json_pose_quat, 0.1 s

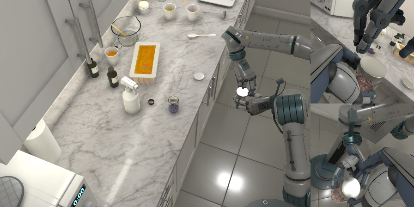R 485 -61 183, 0 -1 -100, -96 29 0, 68, tips 15 6 122, 23 89 123, 6 90 123, -8 32 78, -19 32 71. L 483 -55 99, 84 -18 -51, -21 -98 0, 47, tips 16 -14 122, 24 -76 123, 6 -77 123, -8 -29 64, -17 -31 57. Camera 91 795 1274, 45 -39 -80, -71 -70 -5
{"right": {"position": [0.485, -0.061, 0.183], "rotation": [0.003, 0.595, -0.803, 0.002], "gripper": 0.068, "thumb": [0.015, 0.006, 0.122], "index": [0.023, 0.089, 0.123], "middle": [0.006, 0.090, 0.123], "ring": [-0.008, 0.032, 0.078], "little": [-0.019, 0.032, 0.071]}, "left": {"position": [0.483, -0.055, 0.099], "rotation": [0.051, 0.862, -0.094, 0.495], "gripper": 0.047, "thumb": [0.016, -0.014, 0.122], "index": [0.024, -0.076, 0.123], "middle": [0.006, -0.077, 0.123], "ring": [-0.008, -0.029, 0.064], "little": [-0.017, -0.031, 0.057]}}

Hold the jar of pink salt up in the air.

{"right": {"position": [0.485, -0.060, 0.179], "rotation": [0.002, 0.596, -0.803, 0.001], "ring": [-0.008, 0.031, 0.077], "little": [-0.018, 0.032, 0.071]}, "left": {"gripper": 0.033, "thumb": [0.018, -0.038, 0.116], "index": [0.023, -0.064, 0.121], "middle": [0.006, -0.063, 0.120], "ring": [-0.008, -0.029, 0.063], "little": [-0.016, -0.031, 0.058]}}
